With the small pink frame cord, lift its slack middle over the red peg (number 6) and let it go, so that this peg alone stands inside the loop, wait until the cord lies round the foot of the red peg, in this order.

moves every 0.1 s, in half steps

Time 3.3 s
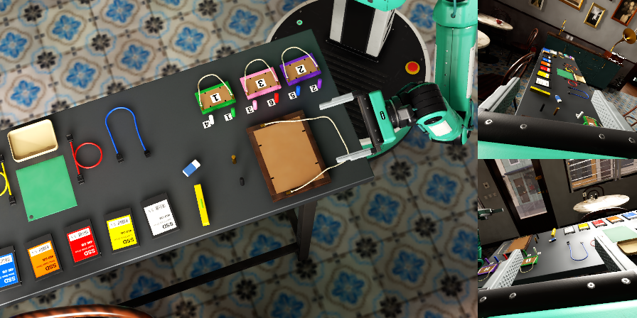C570 R392895505533507406406508468110e429952599 L527890405404508475473479594110e612969440

R504498502 L504498502
R504492502 L504492502
R502478501e498480499 L502478501e498482499
R503460499e498462499 L503464499e499464502
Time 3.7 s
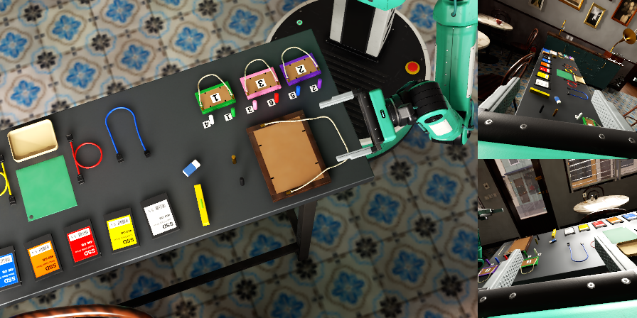C570 R392892505533507406406508468110e428951599 L527886405404508475473479594110e612967440

R504452500e498454499 L504454502e500456500
R504454502e498456499 L504454502e499456497
R504460502e500460500 L502460501e501460503
R502474501e503472499 L503476499e502474508
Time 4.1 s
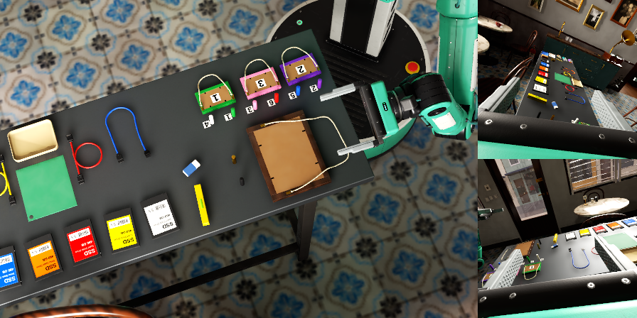C570 R392883505533507406406508468110e428941599 L527878405404508475473479594110e612958440

hold
hold
hold
L504496502
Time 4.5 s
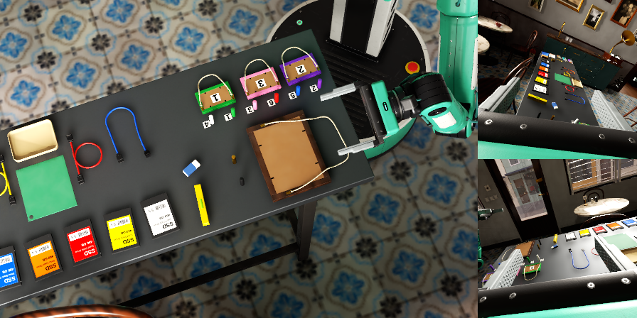C570 R392883505533507406406508468110e429940599 L527877405404508475473479594110e612956440

hold
L497502510499500497495
L487510525499500493500
L474518543500502488487
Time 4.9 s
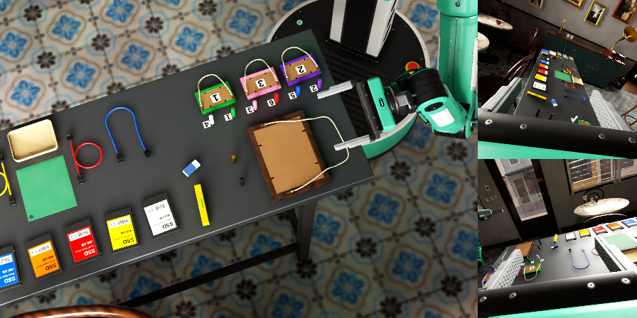C570 R392883505533507406406508468110e429940599 L525879409404512475473480594097e612956440

L464528562502502483500
L457534575503502479491
L454538580502502476500
L456542581501504473491e455492491
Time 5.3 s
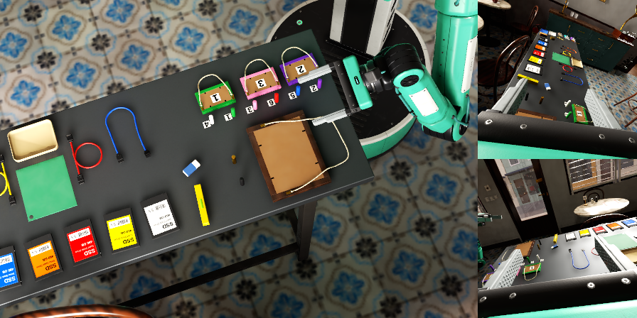C570 R392883505533507406406508468110e429940599 L514887425407528476471483594079e607955439

L458544582501504473500
L457546583503504474491
L459546583502504476500
L462548582500502475491e453482490
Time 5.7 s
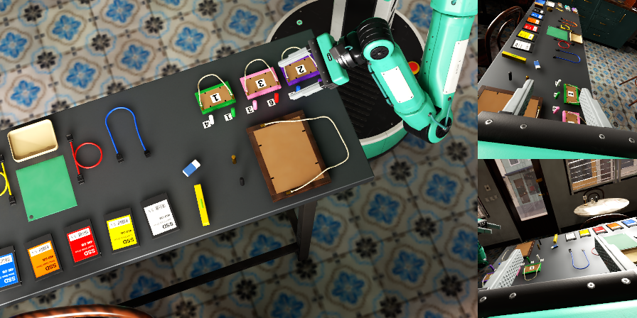C570 R392883505533507406406508468110e429940599 L505897443413545479470488595061e595954438

L464550583501502473500e469462465
L467552582503504474490e479442447
L469556579503504474500e475436445
L469560577503504474491e465432451
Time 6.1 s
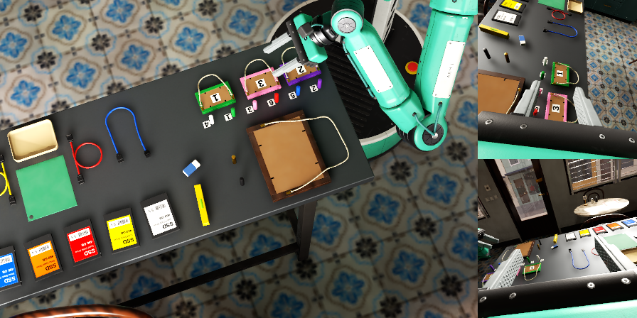C570 R392883505533507406406508468110e429940599 L496909460423561480470493595042e589943429

L470564575503504474500e458430456
L472568571504504475491e453432465
L473574565504504475500e454434472
L477578554502502476493e456448485
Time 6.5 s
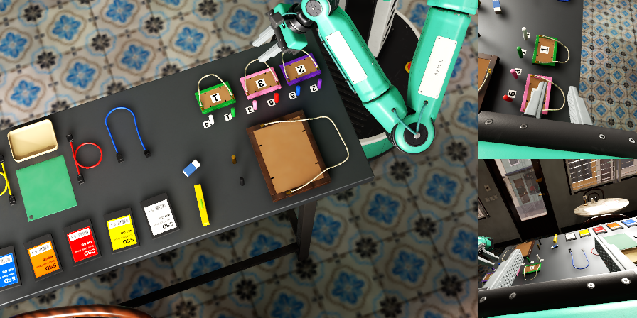C570 R392883505533507406406508468110e428940599 L490925475436575482471497596026e579928421

L481576540503502479500e465484506
L484568525503504481496
L489554512503502486500
R504496500 L495534504501502489500
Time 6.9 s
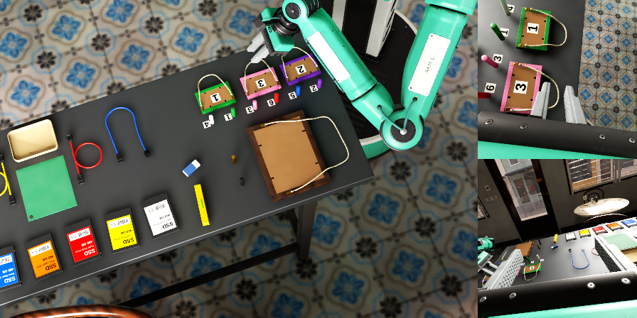C570 R392883505533507406406508468110e429940599 L486939480446582484472500596022e574928423

L501514503
hold
L502498501
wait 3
L504496502
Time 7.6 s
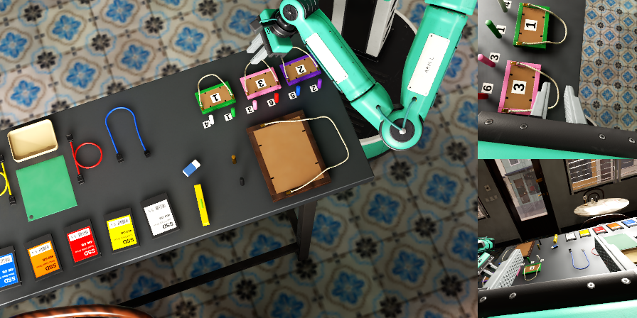C570 R392883505533507406406508468110e429940599 L486940480447583485473500596022e573928423

hold
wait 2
L504500502
L504504502
L504508502
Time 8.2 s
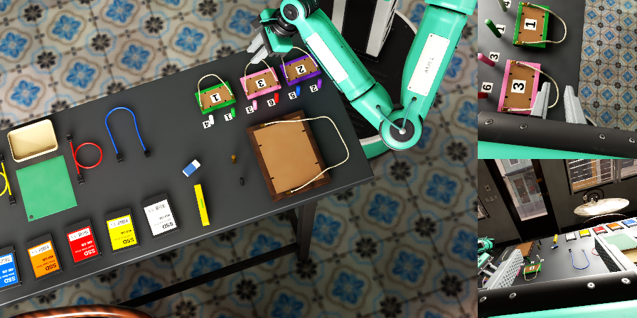C570 R392883505533507406406508468110e429940599 L486940480447583485473500596022e573928424

L504510502
L504510502
L503510504
L504510505
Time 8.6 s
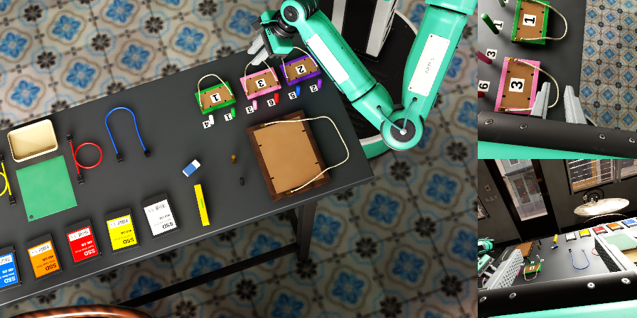C570 R392883505533507406406508468110e429940599 L486943480447583485472500596022e574930424

L504510502
L504508502
L502510501
L502510501
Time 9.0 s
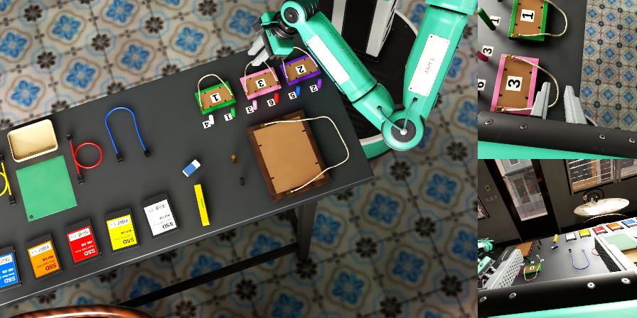C570 R392883505533507406406508468110e429940599 L486945481447583485473500596022e575931424

L503510499
L504510500
L504510502
L502510501
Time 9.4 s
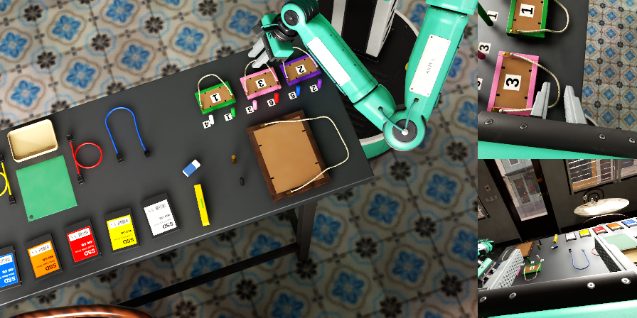C570 R392883505533507406406508468110e429940599 L487948481447583485473500596022e577932425

L502510501
L503510499
L503498499
hold
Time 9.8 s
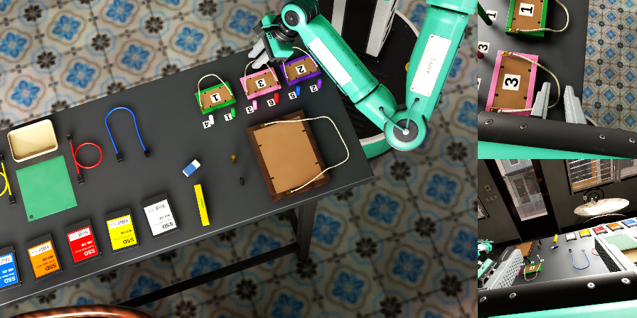C570 R392883505533507406406508468110e429940599 L487948481446583484473500596022e577932425

hold
hold
hold
hold
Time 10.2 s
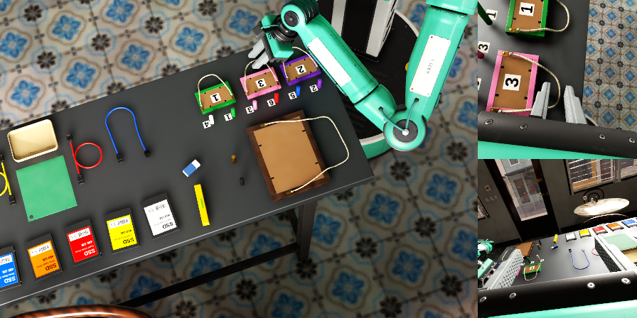C570 R392883505533507406406508468110e429940599 L487948481447583485473500596022e577932425

L502498501500498500484
hold
hold
hold
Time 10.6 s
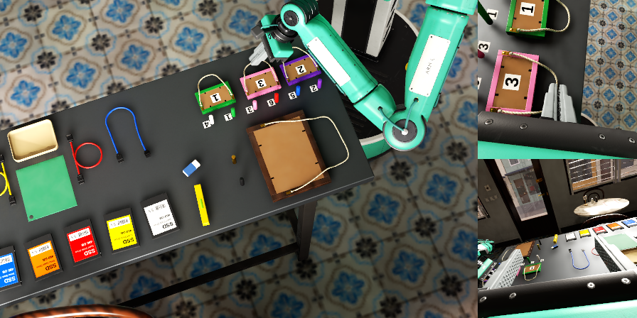C570 R392883505533507406406508468110e429940599 L487948481447583484472500596002e577932425

hold
hold
L503488499504500502500
L505476496506498501500
L508460489509496500500
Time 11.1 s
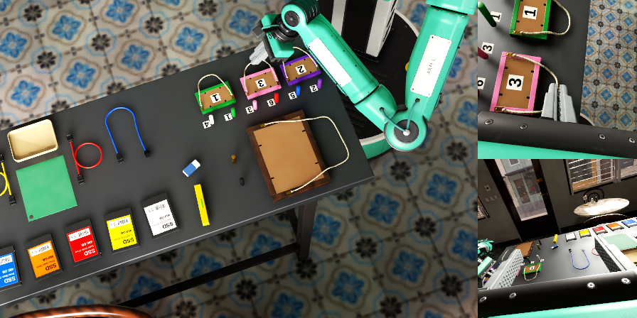C570 R392883505533507406406508468110e429940599 L487945480447584486471497596002e577932424

L512448482513496500500
L516442475515496501500
L518440467515494501500
L523442458517494502500
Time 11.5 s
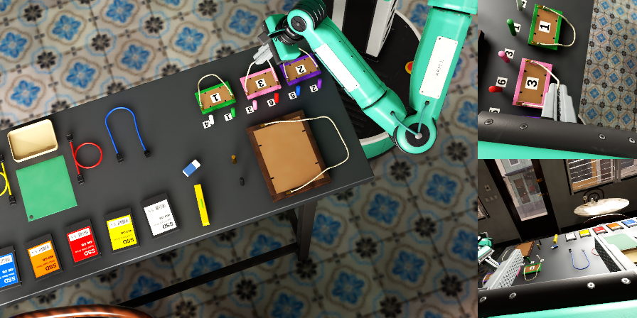C570 R392883505533507406406508468110e429940599 L490933473446584494467486593002e580929421

L525450450517494502500
L527468442518494501500
L527486437518494501500
L528506436517494502500
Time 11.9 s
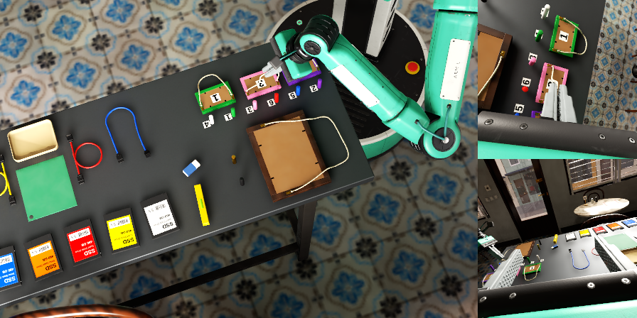C570 R392883505533507406406508468110e429940599 L496927460446584503463473589002e593928417

L526524439517492502500
L523534449515494501500
L520538463513496500500
L516536475509496500500
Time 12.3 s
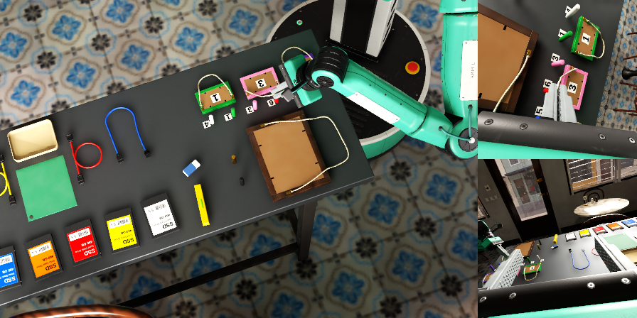C570 R392883505533507406406508468110e429940599 L500935450445583511460463584002e608932419

L512530482507496499500
L509526487504498500500
L509526491
L507516495
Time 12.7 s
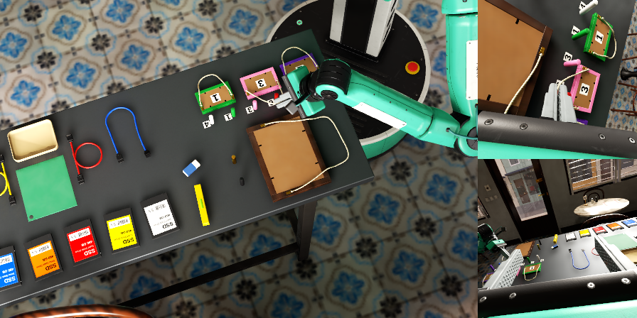C570 R392883505533507406406508468110e429940599 L502941447445583512459461582002e614935421

hold
hold
hold
L502498501500500500507
hold
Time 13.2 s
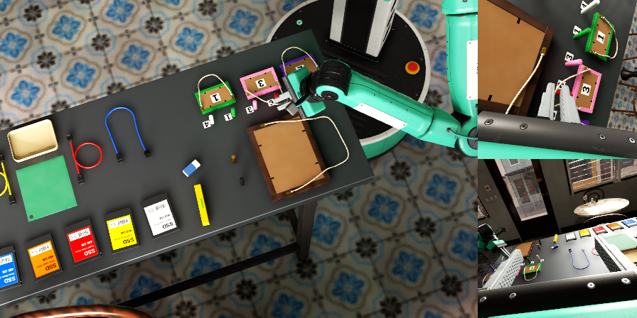C570 R392883505533507406406508468110e429940599 L502941447445583512459461582009e614936421

hold
hold
L504492502
L508480502
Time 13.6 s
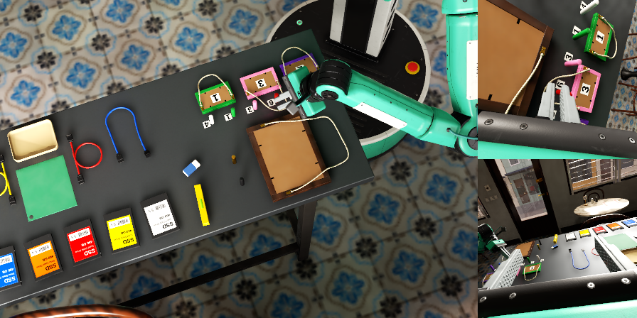C570 R392883505533507406406508468110e429940599 L502940447445583512459461582009e614935421

L516460504500500500521
L524436506
L529420509499500502540
L531408510499500502535
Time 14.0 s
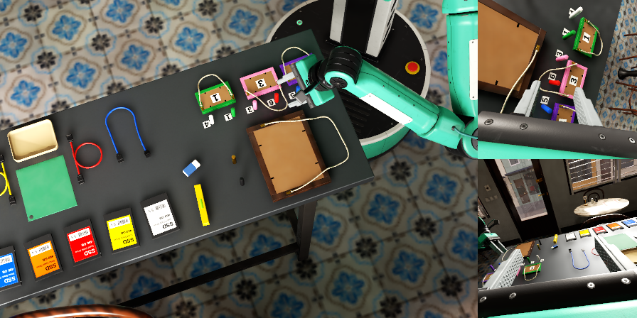C570 R392883505533507406406508468110e429940599 L507926449444582512459461582061e613930417

L529414509500500500539
L524432506
L516458504
L508482502
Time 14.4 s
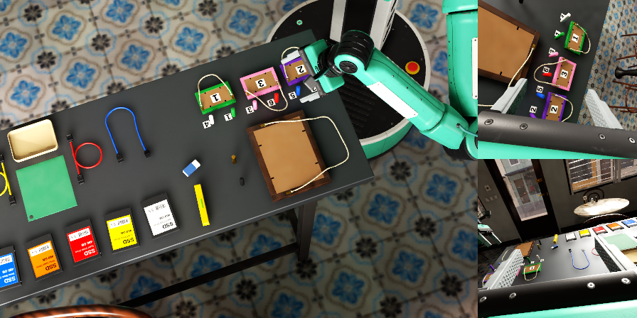C570 R392883505533507406406508468110e429940599 L511914450445582511459461582090e611922413

L504496502
hold
hold
hold
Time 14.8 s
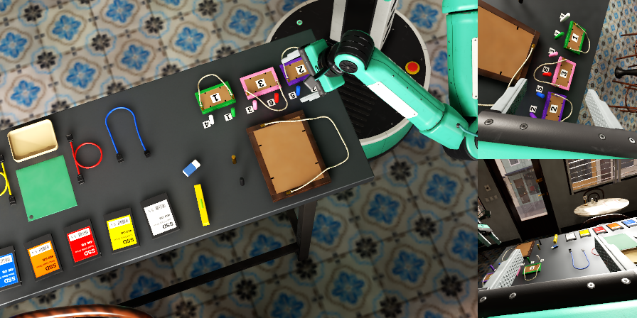C570 R392883505533507406406508468110e429940599 L511914450445582512459461582090e611922413

hold
hold
hold
hold
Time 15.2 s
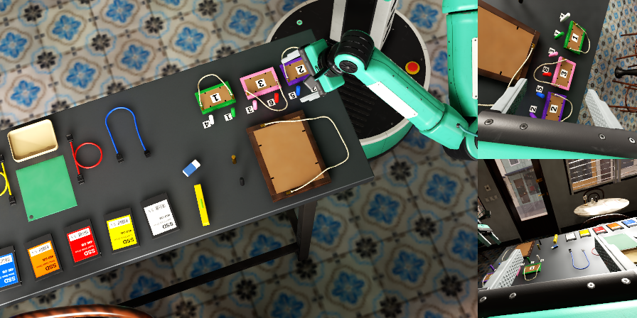C570 R392883505533507406406508468110e429940599 L511914450445582512459461582090e611922413

hold
hold
hold
hold
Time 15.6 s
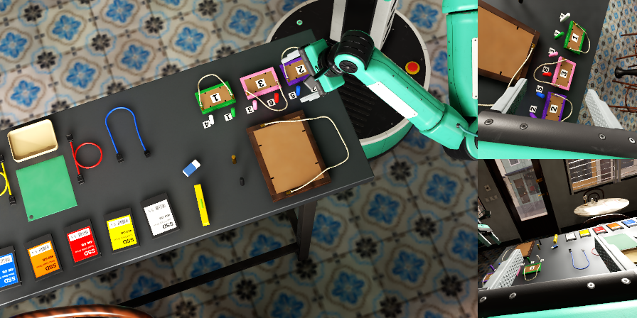C570 R392883505533507406406508468110e429940599 L511914450445582512459461582090e611922413

hold
hold
hold
hold
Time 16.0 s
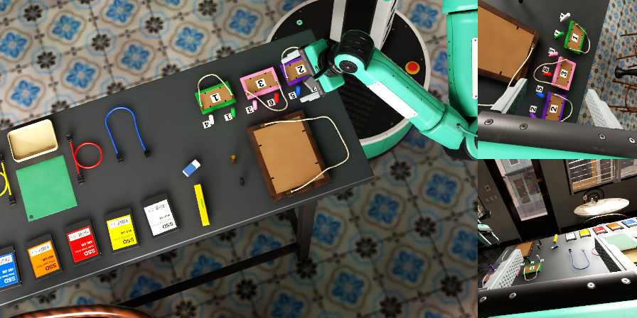C570 R392883505533507406406508468110e429940599 L511914450445582512459461582090e611922413

done
